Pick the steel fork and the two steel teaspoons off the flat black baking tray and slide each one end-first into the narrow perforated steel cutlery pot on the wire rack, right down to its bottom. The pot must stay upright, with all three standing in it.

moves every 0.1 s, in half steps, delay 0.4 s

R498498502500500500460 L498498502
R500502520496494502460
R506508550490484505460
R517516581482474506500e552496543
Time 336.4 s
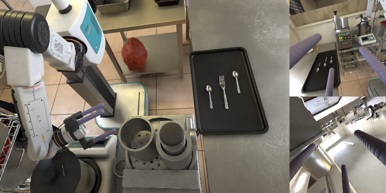C560 R439652318589507544455528585116e407571347 L519645461490507401401497510116e444604568

R525524604479466508466e566498560 L498500502
R529528616477460508500e577502575
R527530618476458506500e574506586
R527532618478456504500e569510594
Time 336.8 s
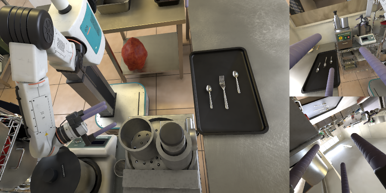C560 R441653325585512551448531580083e410571350 L519645461490507401401497510116e444604568

R527532616478456504500
R528532614480456502500e548514608
R530534612480456502500e540518611
R533536601482456502500e527518604
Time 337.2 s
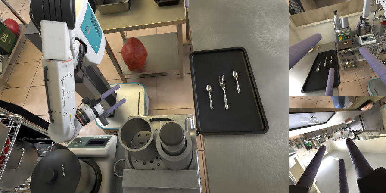C560 R448660350566526570426540555063e425571365 L519646461490507401401497510116e444604568

R536536589482456502500e514516589
R537534573484456503500e504510564
R539530555486456503500e503508534
R541528536488454501500e507508509
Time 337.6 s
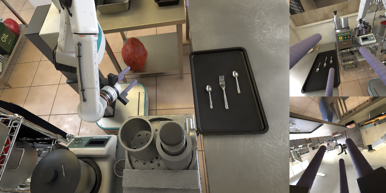C560 R455668375539539583412544521063e437574389 L519645461490507401401497510116e444604568

R544526524490454501500e518512496
R545524514490456501500e525518488
R545524506490456501500e529522485
R542522500490454499500e531524483
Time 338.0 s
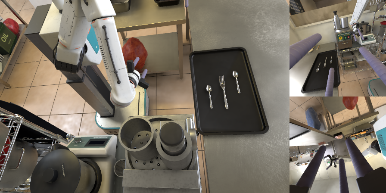C560 R464676390508549587410542485063e439577403 L519646461490507401401497510116e444604568

R542524496488456499500e533528487
R541524492486456499500e536534499
R539526490484456499500e536534501
R539526490482458500500e534536503
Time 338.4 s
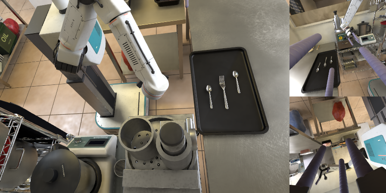C560 R474681393477555580421538451063e443580402 L519646461490507401401497510116e444604568

R537528489480458500500e530536503
R537530487480458498500e531538507
R537528487480458498500e529538507
R539528486480458498500e528536501
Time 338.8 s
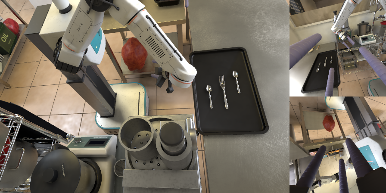C560 R483687391452563561443531424063e450587400 L519646461490507401401497510116e444604568

R541528486480458498500e527538506
R545526486480458496500e527542512
R547526488480456496500e525542508
R549524488480456496500e524540502
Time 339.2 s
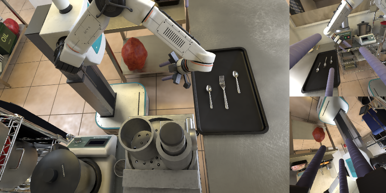C560 R492694389437570533472518406063e456594402 L519646461490507401401497510116e444604568

R551526487481456494500e524542502
R553526487481456494500e523546510
R557524489481456494500e521548514
R559524489481456492500e520546518
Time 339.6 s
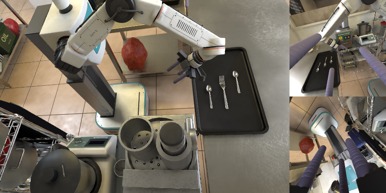C560 R503700386433574500504503400063e462602403 L519646461490507401401497510116e444604568

R561524488481456492500e517546514
R561526490481456494500e517548507
R561526490481456494500e515548511
R561528490481456492500e511544515
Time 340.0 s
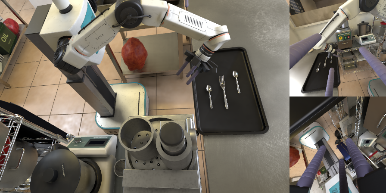C560 R517705384441574468536489407063e466610405 L519646461490507401401497510116e444604568

R560528493481454492500e513540507
R558530493481454492500e512538503
R555534491481456494500e511542507
R543532492483462493500e510536505
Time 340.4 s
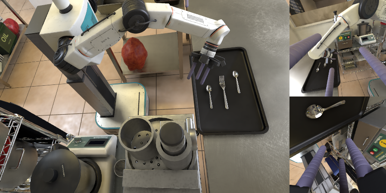C560 R531711382460570441563475427063e469619408 L519646461490507401401497510116e444604568

R530526493488470495500e506524501
R516518495492478497500
R506510495496488498500
R500502496498496498500
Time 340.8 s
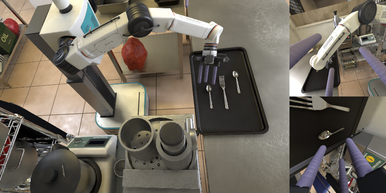C560 R544718381485562423581463455063e471626409 L519646461490507401401497510116e444604568

hold
hold
hold
hold
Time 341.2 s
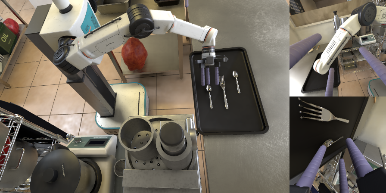C560 R548722380496557418585459468063e472629410 L519646461490507401401497510116e444604568

hold
R494498497
R494496497
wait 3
R498500496
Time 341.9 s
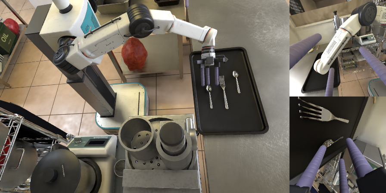C560 R548722380497557418585459468063e472628410 L519646461490507401401497510116e444604568

R497504492
R497506490500498500500
R497506488
R499504488
R499504490
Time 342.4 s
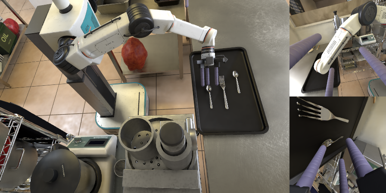C560 R548722380497557418585459468063e472628410 L519646461490507401401497510116e444604568

R499504490
R497506490
R497508492
R498510496
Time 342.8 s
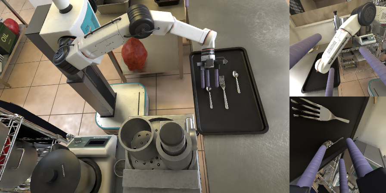C560 R548724378497557418586459469063e472629409 L519646461490507401401497510116e444604568

R498510498
R498510498
R498508498
R496508498
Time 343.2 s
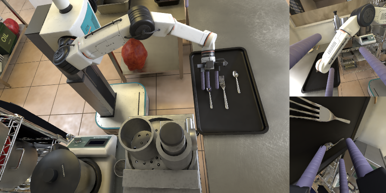C560 R548726376497557418586459469063e472630409 L519646461490507401401497510116e444604568

R496508498
R498510498
R498510498
R498498498
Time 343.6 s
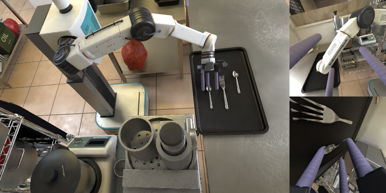C560 R548728376497557418586459469063e473632409 L519646461490507401401497510116e444604568

hold
hold
hold
hold
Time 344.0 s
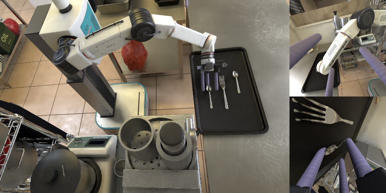C560 R548729376497557418586459469062e473633409 L518645461490507401401498510116e444604568

hold
R494500501502498500482
R494502501
R496502500
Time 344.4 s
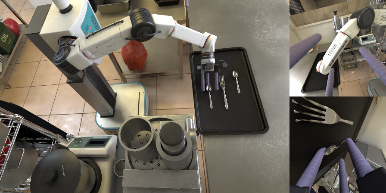C560 R548729376497557418586459469063e473633409 L519646461490507401401497510116e444604568

R498502498
hold
hold
hold
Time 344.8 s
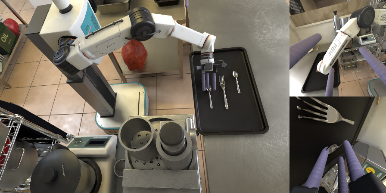C560 R547730377498558418586459469045e473632409 L519646461490507401401497510116e444604568

R496502502500500500485
R496504504
R496504504
R496502502
hold
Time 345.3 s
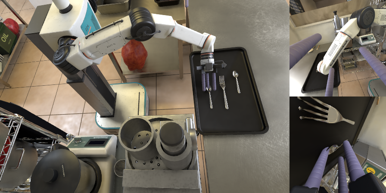C560 R547730377498558418586459469045e473632409 L519646461490507401401497510116e444604568

hold
R498490496
R498480496
R496466498
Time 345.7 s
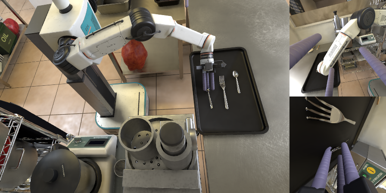C560 R547731378498558418586459469030e473633410 L519646461490507401401497510116e444604568

R496454498500504500500
R496444498500510500500
R496444498500514500500
R494454497500516500500
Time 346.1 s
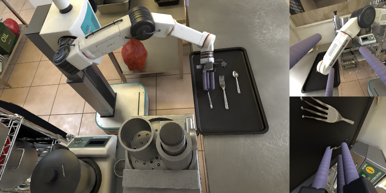C560 R547728378498558418586459469030e472631410 L519646461490507401401497510116e444604568

R494466497500516500500
R496480498500510500500
R496494498
hold
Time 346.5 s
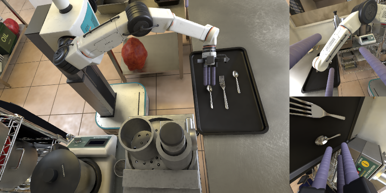C560 R547717378492558419583459463030e471626410 L519646461490507401401497510116e444604568

hold
R504526498500490500485
R510552499500480500500
R508558499498482500500e508536499
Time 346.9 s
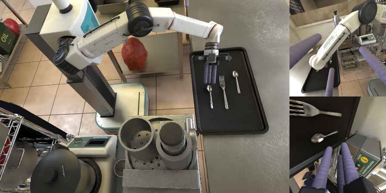C560 R546714378487558419581459458030e471626409 L519646461490507401401497510116e444604568

R506546497498488498500
R502532498
R498520498
R498510498
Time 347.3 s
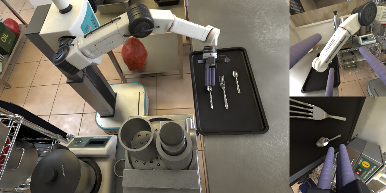C560 R548721378494557418585459465015e472628410 L519646461490507401401497510116e444604568

R498508498
hold
hold
R496490498
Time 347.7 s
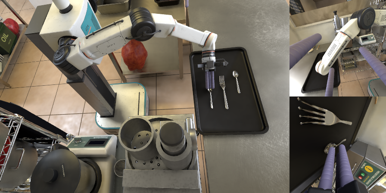C560 R549728378497557418585459468015e473633410 L519646461490507401401497510116e444604568

R496480500
R496472504
R495472509
R497482508
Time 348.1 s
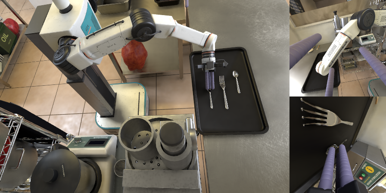C560 R549729378497557418585459469015e473634410 L519646461490507401401497510116e444604568

R496492504
hold
hold
hold
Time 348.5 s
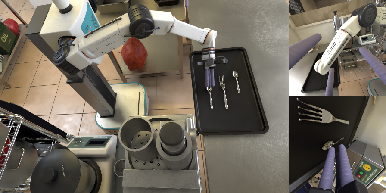C560 R549723379498557418585458469015e472630411 L519646461490507401401497510116e444604568

R497502494502500502530
R497504492
R497506490
R497510488
R495514488
